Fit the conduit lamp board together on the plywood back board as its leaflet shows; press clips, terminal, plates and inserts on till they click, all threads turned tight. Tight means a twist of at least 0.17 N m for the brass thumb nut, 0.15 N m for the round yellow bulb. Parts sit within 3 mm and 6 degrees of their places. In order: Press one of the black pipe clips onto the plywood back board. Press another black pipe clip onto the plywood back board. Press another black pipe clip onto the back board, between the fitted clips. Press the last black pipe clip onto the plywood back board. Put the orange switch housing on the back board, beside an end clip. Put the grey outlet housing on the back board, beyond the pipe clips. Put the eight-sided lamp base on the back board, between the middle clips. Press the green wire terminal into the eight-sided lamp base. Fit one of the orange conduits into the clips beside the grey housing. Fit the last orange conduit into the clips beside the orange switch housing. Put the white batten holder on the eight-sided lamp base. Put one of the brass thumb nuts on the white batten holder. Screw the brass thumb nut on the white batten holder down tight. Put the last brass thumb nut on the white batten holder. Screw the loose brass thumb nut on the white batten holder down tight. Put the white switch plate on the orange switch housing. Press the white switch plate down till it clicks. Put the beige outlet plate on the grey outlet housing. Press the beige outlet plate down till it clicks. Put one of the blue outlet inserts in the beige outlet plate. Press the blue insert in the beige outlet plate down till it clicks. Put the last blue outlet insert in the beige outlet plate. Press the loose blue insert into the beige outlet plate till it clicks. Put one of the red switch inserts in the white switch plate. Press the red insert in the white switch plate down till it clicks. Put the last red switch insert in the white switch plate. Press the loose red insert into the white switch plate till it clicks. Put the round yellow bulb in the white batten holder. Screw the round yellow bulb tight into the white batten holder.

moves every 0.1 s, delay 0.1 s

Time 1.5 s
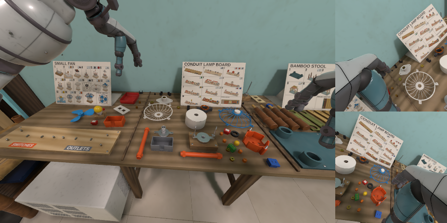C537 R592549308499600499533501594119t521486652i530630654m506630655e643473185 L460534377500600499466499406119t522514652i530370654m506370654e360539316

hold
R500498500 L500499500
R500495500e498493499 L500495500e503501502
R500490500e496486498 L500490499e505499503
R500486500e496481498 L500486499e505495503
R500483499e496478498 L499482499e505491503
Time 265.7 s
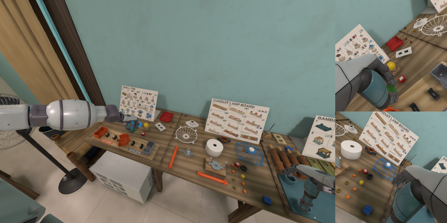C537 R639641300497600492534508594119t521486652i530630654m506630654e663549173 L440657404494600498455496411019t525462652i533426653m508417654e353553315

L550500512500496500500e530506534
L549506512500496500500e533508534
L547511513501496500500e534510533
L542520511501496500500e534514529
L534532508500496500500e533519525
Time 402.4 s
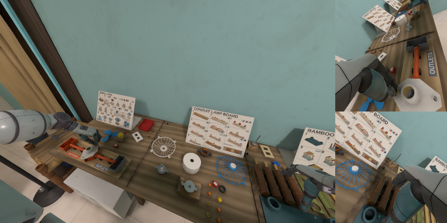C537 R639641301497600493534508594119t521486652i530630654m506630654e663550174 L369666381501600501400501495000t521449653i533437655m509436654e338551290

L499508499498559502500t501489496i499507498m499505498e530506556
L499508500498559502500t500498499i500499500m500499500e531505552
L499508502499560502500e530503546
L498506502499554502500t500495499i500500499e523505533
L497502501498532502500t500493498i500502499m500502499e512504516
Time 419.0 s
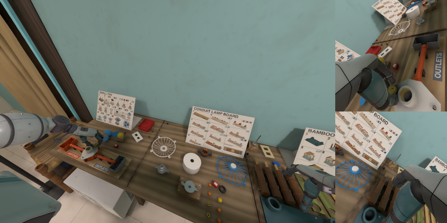C537 R639641300497600493534508594119t521486652i530630654m506630654e663550174 L369669380500600500410500457028t522466653i533417654m509417654e335550282

Li500504500m500505500
Lm500505500
Lt500495500i500504500m500505500
Lt500494500i500504500m500505500
Lt500494500i500504501m500501500
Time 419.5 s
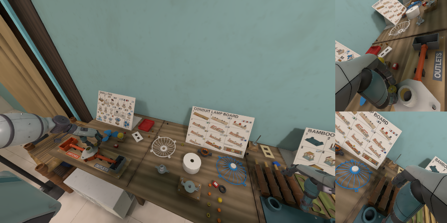C537 R639641300497600493534508594119t521486652i530630654m506630654e663550174 L369669380500600500409500457019t522462654i533422654m509423655e335549282

Lt500498499i501500500m500501499
Lt501488496i500504498m500506497
Lt502478492i499509496m499511495
Lt503471489i498513495m499514494
L500501500500510500500
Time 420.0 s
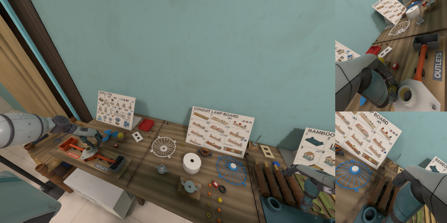C537 R639641300497600493534508594119t521486652i530630654m506630654e663550174 L369669380500600500409500457015t522459653i534424654m509424654e335549282

L500501500500528500500t502474490m499514494
L500501501499540500500t502475491
L499501501499544501500e519507542
L499501500499545501500
L499501499499546501500t495475491i497514496m500510496
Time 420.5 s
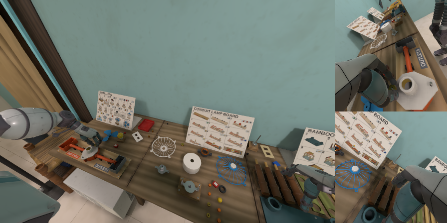C537 R639641300497600493534508594119t521486652i530630654m506630654e663550174 L369669380500600501401500516011t527457652i535422654m508428653e343553299

L499502498498545501500e524504538
L498502498498545502500t491477491i497517494m501506497
L498502497499535502500
L497503496499517502500t487479491i497519493m501502498
Lm501500500
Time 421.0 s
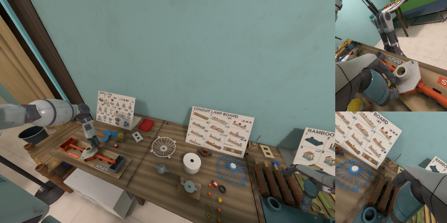C537 R639642300497600492534508594119t521486652i530630654m506630654e663550174 L369668381501600501437500577008t530455652i534420655m508434651e351554312

hold
L496503496
Lt494489497i498510497
Lt501500500i500501500m500500499
Lt501501500i500499500m500499500
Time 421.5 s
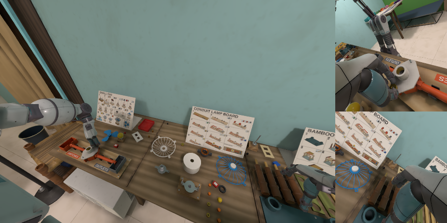C537 R639642300497600493534508594119t521486652i530630654m506630654e663550174 L369668382500600501437499578009t529456652i534419655m508434651e351554313

L496503495499501500500
Lt499500500i500499500m500497501
Lt499500500i500499500m500496501
Lt498504500i500495500m500491502
Lt495507500i500494499m501482503
Lt492509501i500494500m502478505
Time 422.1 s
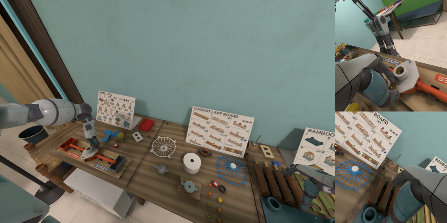C537 R639641300497600493534508594119t521486652i530630654m506630654e663550174 L369669381501600501438500579013t529459652i534418655m507434649e352554313

Lt494506501m502478506
L498496499i500500501m501493502
L499486500t499500500i500501500m500503500
L500475501
L501467500i500502500m500504500
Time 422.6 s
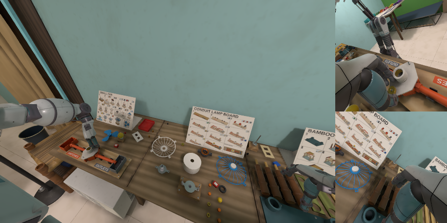C537 R639641300497600493534508594119t521486652i530630654m506630654e663550174 L369665380500600500438500579032t522467653i534414655m509414654e350553310

L500468499
L500473500i500502500
L499483500i500503500e497494496
hold
hold
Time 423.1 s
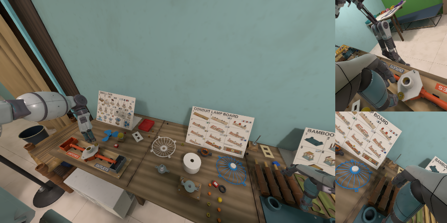C537 R639641301497600493534508594119t521486652i530630654m506630654e663550174 L369651381500600501438499579030t522467653i534416655m509417655e347550306

L500501500
hold
Lt499501501i499497501m500501499
Lt499511502i498486503m499510493
Lt499527502i496472502m498523473
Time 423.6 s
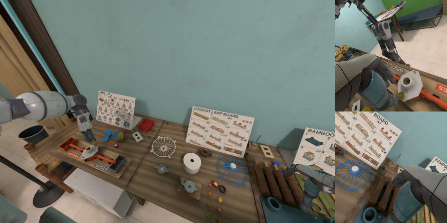C537 R639641301497600493534508594119t521486652i530630654m506630654e663550174 L369651380500600500438500579029t522467653i534417655m509417654e347550306

Lt500535500i493465499m499524455
Lt501534497i491468495m501514453
Lt501523496m501506468
Li495491497m501501487
Lm500501494
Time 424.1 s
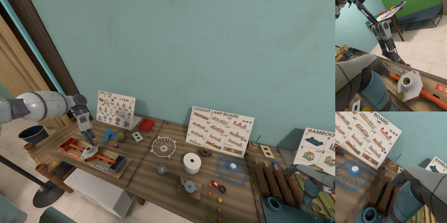C537 R639641300497600493534508594119t521486652i530630654m506630654e663550174 L369651380500600500438500579082t522511653i523372653m508445597e347550306

hold
Lm500501498
L504500501t500493501i500509502
L516500502t500490501i500513502
L530501503t500488501i500514501
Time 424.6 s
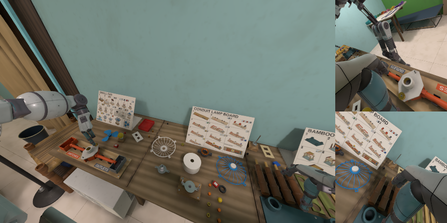C537 R639641301497600493534508594119t521486652i530630654m506630654e663550174 L372651381500600500438500579075t522508653i522379654m508446593e347550306

L543502504t500489500i500511500
L551502505t500489500i500510500
L554502506500499500500t500489500i500510499e512498517
L554503506t499490499i500511493e514497520
L554502506t500490493i501511487e515498520
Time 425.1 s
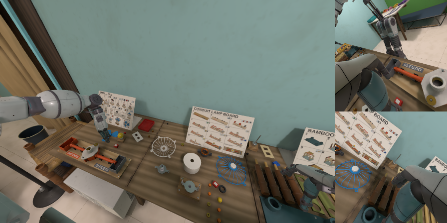C537 R639641300497600493534508594119t521486652i530630654m506630654e663550174 L398652384499600500438499578048t522490653i522398652m508446593e353549315

L554503505t502488485i503509484e516501520
L554501506t503490482i503508488e518500520
L554503504i501503494e520501522
L554503505500499499500t500494494i500504498e521501522
L554504506e523502523
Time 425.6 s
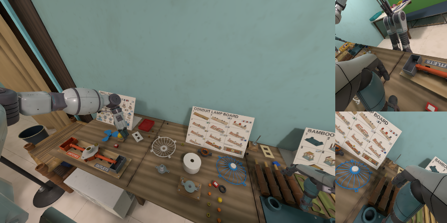C537 R639641300497600492534508594119t521486652i530630654m506630654e663550174 L428654386499600500437499578028t524476634i525409635m508446593e364549327

L554502506e525501523
L554502505e526502523
L554502505t501500500e528503522
L554503505t500498499i500503499m500500499e530503522
L555501507t500499500i500501500m500499500e531502521
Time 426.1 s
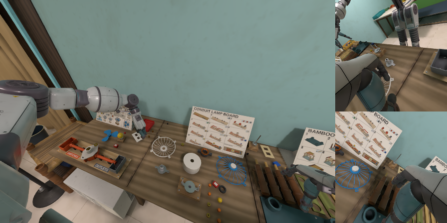C537 R639641301498600493534508594119t521486652i530630654m506630654e663550174 L458655389499600500437499578023t524472633i525412635m508446593e379550340

L554504505500499499500m500500501e533504521
L554502506m500500501e534504520
L554501506e536504519
L553504504e537506518
L554503505e538505516
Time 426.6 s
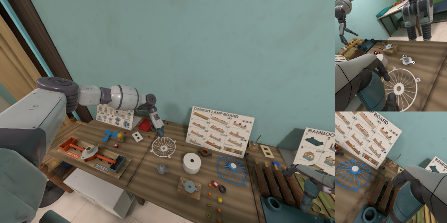C537 R639641300497600493534508594119t521486652i530630654m506630654e663550174 L488656392499600499436500577022t524471633i525412635m508446593e400553351

L554502505e540506515
L554502506e542506514
L554503506501499499500e543506512
L554504505e544508510
L552507505e546511508
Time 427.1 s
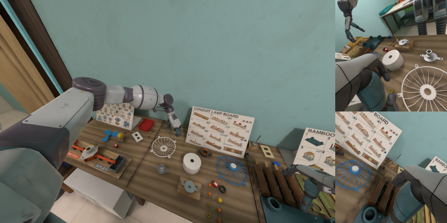C537 R639641301498600493534508594119t521486652i530630654m506630654e663550174 L518657395500600500436500577022t524471633i525412635m508446593e424556359

L547518504e546517506
L536531504e540523502
L523540503e531527499
L509537501e518524498
L501526500e508516498
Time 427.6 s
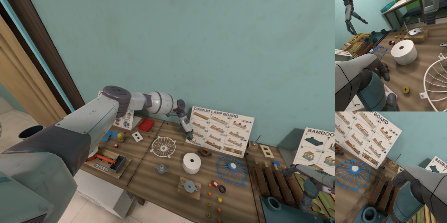C537 R639641300497600492534508594119t521486652i530630654m506630654e663550174 L535673397500600499436500577022t524471633i525412635m508446593e443569359

L498512501501499500500
hold
hold
hold
L496509495
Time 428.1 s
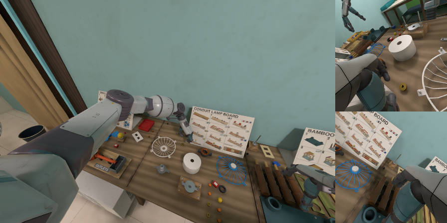C537 R639641301497600493534508594119t521486652i530630654m506630654e663550174 L535676397500600500435500576022t524471633i525412635m508446593e444570359

L491517489
L489522487
L492519490
L495518494500501500500e500508498
L498517497e505508499
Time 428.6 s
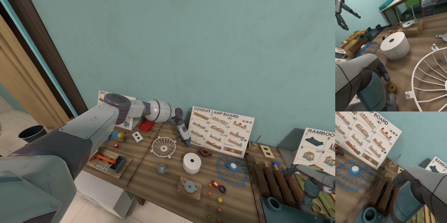C537 R639641300497600493534508594119t521486652i530630654m506630654e663550174 L531686392500600500435500576022t524471633i525412635m508446593e441575358

L500509500e503505499
L500503500e501502499
hold
Li500499501
Lt500498500i500501501
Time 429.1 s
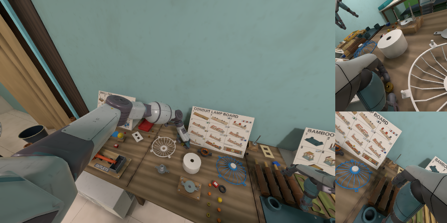C537 R639641301497600493534508594119t521486652i530630654m506630654e663550174 L531689392500600500436500577022t524471633i525413635m508446593e442577358

Lt500495500i500504501
hold
L499502501t500496500i501505501
Li501505501
Li501505501
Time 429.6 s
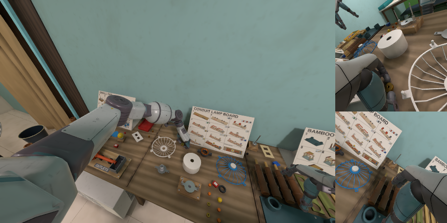C537 R639641301497600493534508594119t521486652i530630654m506630654e663550174 L531689392500600500436500577013t524466634i526418635m508446593e442577358

Lt500498499i500505500
Lt500497500i500505500
Lt500497500i500505500
Lt500501500i500501500m500500499
Lt500499498i500502499m500500497
Lt501496498i501503498m500501496
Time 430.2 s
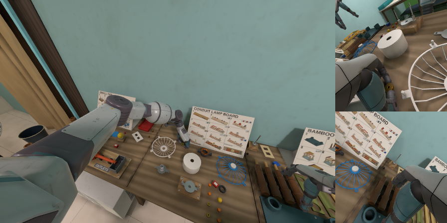C537 R639641301497600493534508594119t521486652i530630654m506630654e663550174 L531689392500600500436500577010t524465634i526423635m508446593e442577358

L499500500m500500496
L499491500t500495499i500504499m500500496
L500481500i500505499m500500496
L500475501t500497499i500503499m500500496e492483504
L500477500t500498500i500502500m500500496e494484503
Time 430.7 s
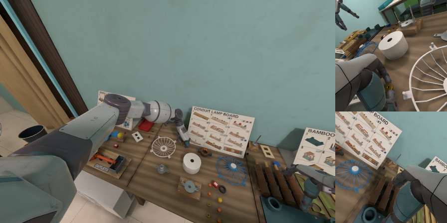C537 R639641300497600493534508594119t521486652i530630654m506630654e663550174 L530683392500600500436499577008t524464633i526424635m509446586e439572358

L501487499e496491502
L501495501m500499499e499497500
L499502499499500500500e500501500
L500499501
hold
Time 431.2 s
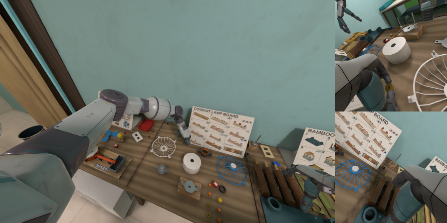C537 R639641300497600493534508594119t521486652i530630654m506630654e663549174 L530678391500600500436500577010t524464634i526423636m509445583e438570359

L500498499
L500487499500498500500
L497475500500496500500
L488464499500494500500e473474500
L478460495500492500500e462469498
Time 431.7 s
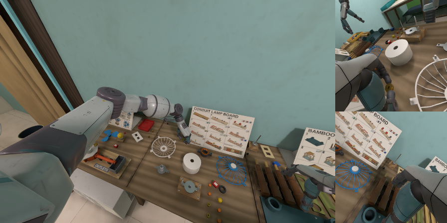C537 R639641300497600493534508594119t521486652i530630654m506630654e663549174 L530673391500600500433500575010t524464634i526423636m508445583e434566359

L466466492500491499500t501498499m500500501e452473494
L456479490499492499500t501497498i501503498m500501500e447481489
L450491489499492500500i501504498m500500499e446488485
L448496490499491500500t500496498m500500497e447491482
L448499489499491500500i500504498m500499497e449493479
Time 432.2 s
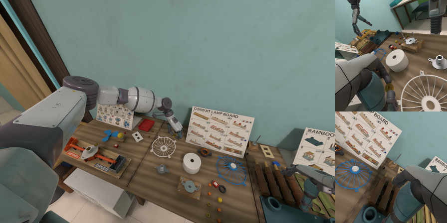C537 R639641300497600493534508594119t521486652i530630654m506630654e663550174 L511658387500600501423499563009t525464633i527423635m509445583e409553355

L448501488499492500500t500495499i500505498m500499497e451495477
L448500489499492500500i501505498e453495475
L448500489499492500500i501506498e454496473
L448500489499492500500m500500499e455497470
L448501489499492500500e457497468
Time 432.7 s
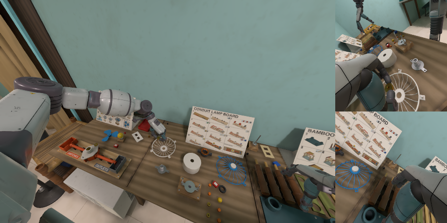C537 R639641300497600493534508594119t521486652i530630654m506630654e663549174 L479658380500600500413500549009t524464633i527424635m509444579e377550338

L449499489500492500500e459497466
L449500488500492500500e461498464
L448500489499491501500t501496499i501504499e464499463
L448500489499491501500i500503499e466500462
L448501489500492500500t500498499i500502499m500501502e468501461
